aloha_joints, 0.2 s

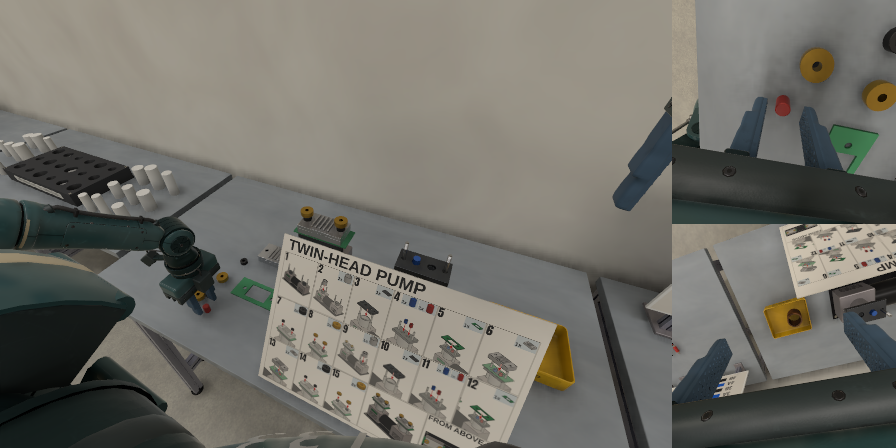R joints 135 35 -104 99 -52 98 -118, 394 -136 477, 0 0 -100, 0 100 0, 110. L joints 78 87 -117 98 83 -51 -73, 309 503 33, -1 0 -100, 100 6 -1, 33. Torso joints 453. Base. Head 29 40. Camera 104 41 610, 67 37 -64, 48 -88 0
[1.354, 1.521, -2.046, 1.710, 1.445, -0.895, -1.277, 0.30, 2.358, 0.607, -1.811, 1.723, -0.909, 1.706, -2.059, 1.00, 0.453, 0.000, 0.000, 0.000, 0.498, 0.700]

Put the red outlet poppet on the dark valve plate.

[1.330, 1.497, -2.058, 1.689, 1.445, -0.859, -1.270, 0.30, 2.358, 0.607, -1.811, 1.723, -0.909, 1.706, -2.059, 1.00, 0.453, 0.000, 0.000, 0.000, 0.498, 0.700]
